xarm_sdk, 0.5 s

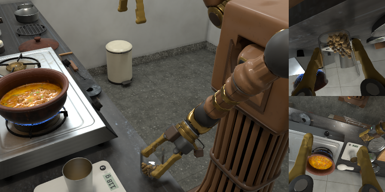R 454 -202 400, 0 0 -100, 0 100 0, 100. L 522 53 54, 76 -12 -64, 16 99 0, 67. Camera 829 522 670, -42 -71 -57, -87 49 2
right.set_servo_cartesian([453.7, -202.4, 400.0, -179.9, -0.1, -179.9])
right.set_gripper_position(850)
left.set_servo_cartesian([522.3, 52.7, 53.5, -179.7, 49.9, 171.3])
left.set_gripper_position(570)

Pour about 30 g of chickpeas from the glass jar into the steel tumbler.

right.set_servo_cartesian([453.6, -202.6, 400.0, -179.9, -0.1, -179.9])
left.set_servo_cartesian([519.6, 53.4, 35.8, -180.1, 50.2, 171.0])
left.set_gripper_position(502)
